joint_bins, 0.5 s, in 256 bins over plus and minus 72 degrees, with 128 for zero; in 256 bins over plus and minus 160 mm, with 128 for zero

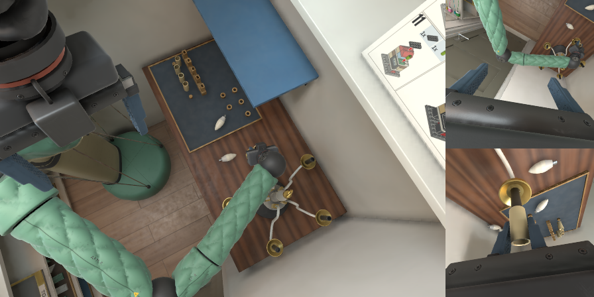R joints 60 48 -72 97 92 -69 -54, 782 -183 256, -5 47 -88, -99 -11 0, 28. L joints 124 1 -71 91 126 -89 43, 464 -316 933, -6 -28 -96, 83 51 -20, 110. Torso joints 916. Base. Camera 601 -400 1215, 5 24 -97, 99 -11 2

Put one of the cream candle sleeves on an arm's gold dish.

127 128 128 127 127 129 127 54 128 128 128 128 128 128 128 255 128 128 128 128
